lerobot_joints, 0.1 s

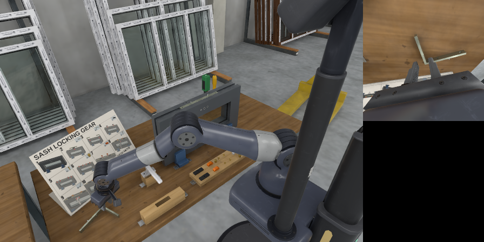R joints -56 76 38 -11 54 -141, 474 558 794, 25 10 -96, -39 92 0, 28. Torso joints 496. Base. Camera -236 648 1629, 67 -47 -57, -61 -79 -6
{"j1.pos": -56.1, "j2.pos": 75.7, "j3.pos": 37.6, "j4.pos": -10.5, "j5.pos": 54.1, "j6.pos": -141.5, "grip.pos": 25, "t1.pos": 495.8, "forward.pos": 0.0, "left.pos": 0.0, "turn_left.pos": 0.0}

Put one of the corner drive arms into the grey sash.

{"j1.pos": -56.0, "j2.pos": 76.3, "j3.pos": 36.9, "j4.pos": -10.5, "j5.pos": 54.1, "j6.pos": -141.6, "grip.pos": 25, "t1.pos": 495.6, "forward.pos": 0.0, "left.pos": 0.0, "turn_left.pos": 0.0}
